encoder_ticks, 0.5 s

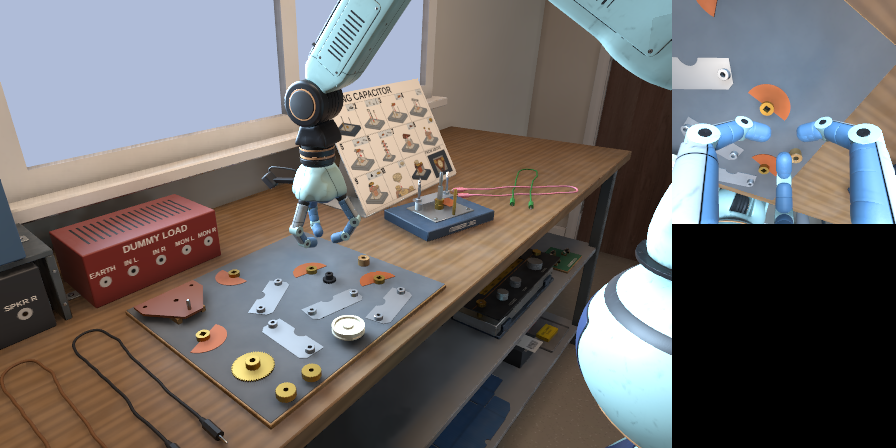R joints -13 39 97 -3 38 103, 500 114 862, 0 -1 -100, 3 -100 1, 32, tips 0 -24 133, 21 12 133, -21 12 132. Torso joints 286. Base. Camera -57 641 1234, 64 -65 -40, -72 -69 -3
1905,2493,3147,2008,2478,3223,32,0,-24,133,21,12,133,-21,12,132,286,0,0,2048

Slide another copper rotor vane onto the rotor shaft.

1875,2534,3125,2007,2456,3266,32,0,-24,133,21,12,133,-21,12,133,286,0,0,2048
